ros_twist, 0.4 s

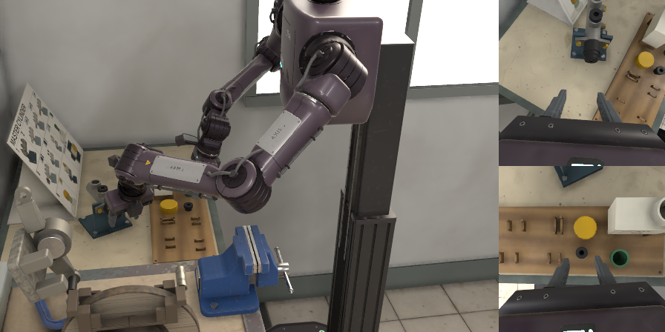R 356 -180 877, 32 4 -95, 13 -99 0, 45. L 546 28 930, 21 -42 -88, -89 -46 0, 56. Base. Camera 422 1439 1880, -12 -86 -49, -99 13 2

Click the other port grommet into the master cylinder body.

right_twist: {linear: {x: 0.014, y: 0.005, z: -0.048}, angular: {x: 0.00, y: 0.00, z: 0.00}}
right_gripper: {position: 0.045}
left_twist: {linear: {x: 0.000, y: 0.000, z: 0.000}, angular: {x: 0.00, y: 0.00, z: 0.00}}
left_gripper: {position: 0.056}
cmd_vel: {linear: {x: 0.000, y: 0.000}, angular: {z: 0.000}}
